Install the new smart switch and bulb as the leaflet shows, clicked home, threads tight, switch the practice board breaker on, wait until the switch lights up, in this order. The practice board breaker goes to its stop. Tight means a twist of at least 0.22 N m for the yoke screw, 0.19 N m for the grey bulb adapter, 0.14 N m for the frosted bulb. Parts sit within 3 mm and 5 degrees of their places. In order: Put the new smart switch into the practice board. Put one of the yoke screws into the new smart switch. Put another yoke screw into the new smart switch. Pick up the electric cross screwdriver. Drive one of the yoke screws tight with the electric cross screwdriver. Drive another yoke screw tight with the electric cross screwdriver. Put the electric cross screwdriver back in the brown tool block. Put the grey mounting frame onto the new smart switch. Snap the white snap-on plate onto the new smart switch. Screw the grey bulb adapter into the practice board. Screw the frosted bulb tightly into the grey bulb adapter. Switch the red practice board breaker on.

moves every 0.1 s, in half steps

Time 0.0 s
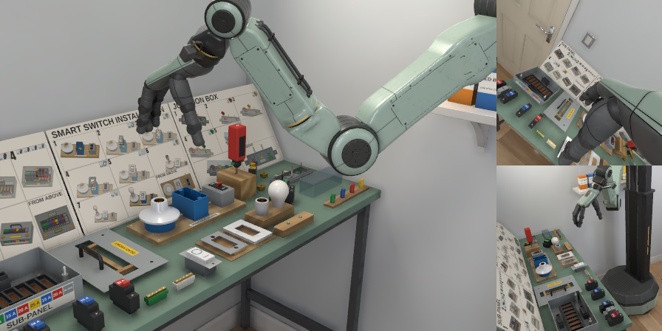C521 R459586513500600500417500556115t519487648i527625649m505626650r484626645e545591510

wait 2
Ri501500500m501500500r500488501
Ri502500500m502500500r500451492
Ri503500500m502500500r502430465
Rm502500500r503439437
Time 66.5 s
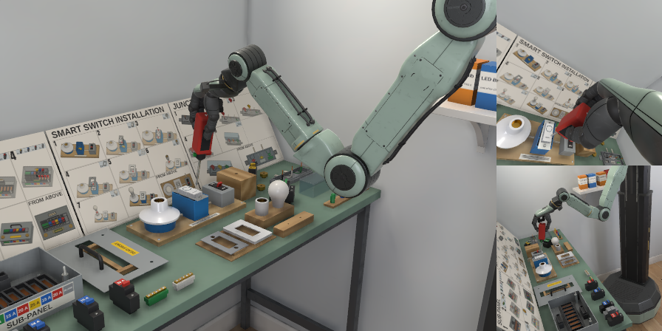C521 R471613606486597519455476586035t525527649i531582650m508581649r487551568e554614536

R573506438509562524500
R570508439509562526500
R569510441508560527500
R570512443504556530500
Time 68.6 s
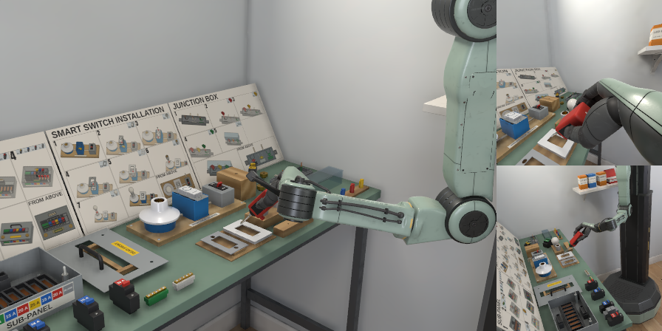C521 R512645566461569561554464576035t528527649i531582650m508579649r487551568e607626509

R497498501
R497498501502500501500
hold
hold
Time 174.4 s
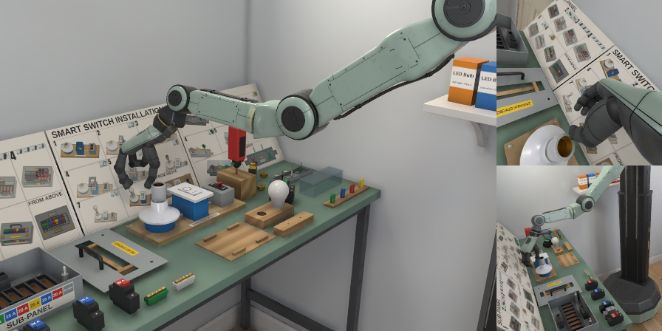C521 R427650602500600500401500516035t520534647i530588650m508588650r487548580e528588554

R532502503500484500500t496489502
R532502492500486500500t499488502
R527504483498486499500t502488501
R519502476498486499500t505490501
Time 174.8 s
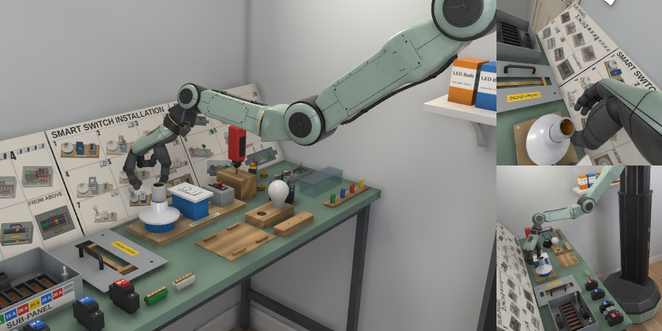C521 R433650602500600500400500505046t512523649i530588650m508588650r487548580e533592554

R512500472500486500500t507494500
R508502471498486499500t509497501
R502500481498492499500t508502500
Rt508506500
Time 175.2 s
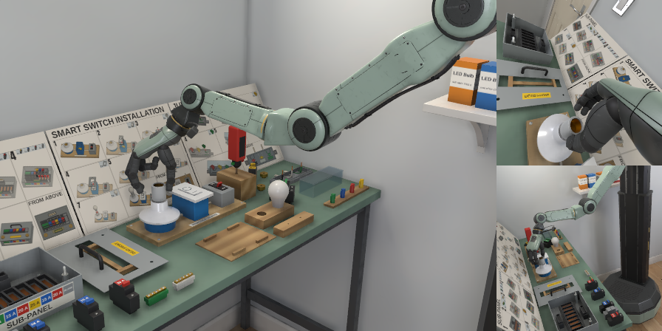C521 R435651597500600500400500495055t518514649i530588650m508588650r487548580e534594553

R496500498500500500500t506508500
R496498498t506510500
R499500497t505512500
R514508497t504513499
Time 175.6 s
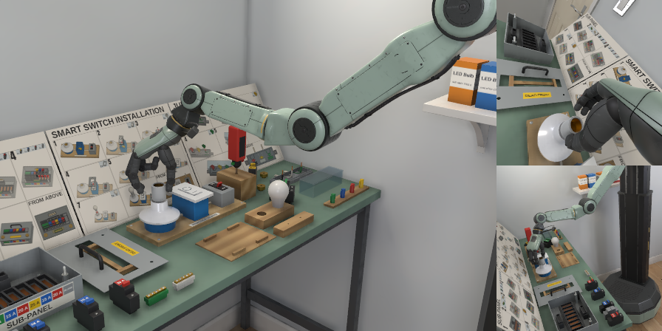C521 R436651597500600500400500495053t520516649i530588650m508588650r487548580e535594553

R526514496t504513499
R520514498t503511499
Rt501506499
Rt497498500
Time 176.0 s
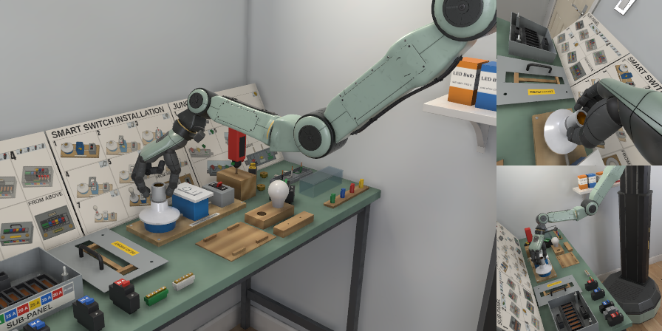C521 R439653597500600500400500495040t523529648i530588650m508588650r487548580e538598551

Rt496495501
Rt496494501
hold
Rt499504500i500495500m500496500
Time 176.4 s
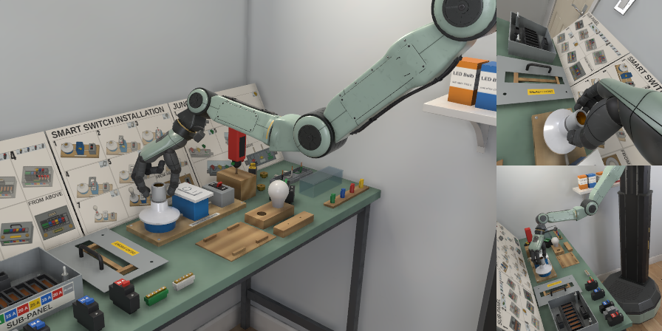C521 R439653597500600500400500495046t520524649i530588650m508588650r487548580e538598551

Rt500509500i500492500m500493500
Rt500512500i500489500m500490500
Rt500505500i500493500m500495500
Rt500500499i500498499m500495500
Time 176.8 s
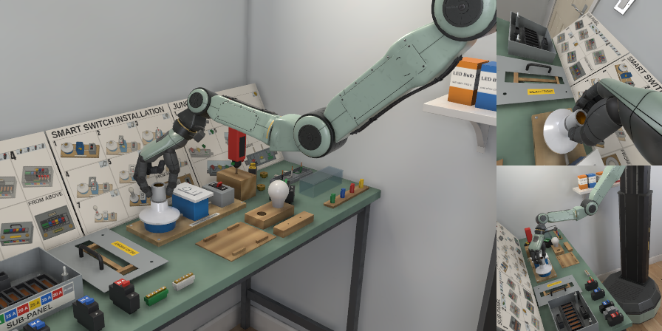C521 R439653597500600500400500495032t519530650i531581651m508581650r487548580e538598551

Rt501509497i500494498m500497498
Rt502523494i499488497m500491497r500500497
Rt503535489i498482495m499486494r500500496
R500498500500508500500t504537487i497481494m499485494
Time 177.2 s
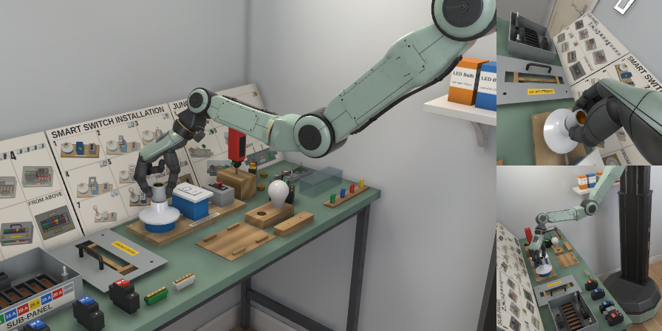C521 R439653597500600500400500495029t519531649i531580650m508579650r487548577e538598551

R500498500500524500500t504537487i497480494m499484494r500500496
R500498500500538500500t505536487
R500498500500550500500t506535488i497481494m499485494r500500497
R500498500500558500500t507533489i497482494r500501497
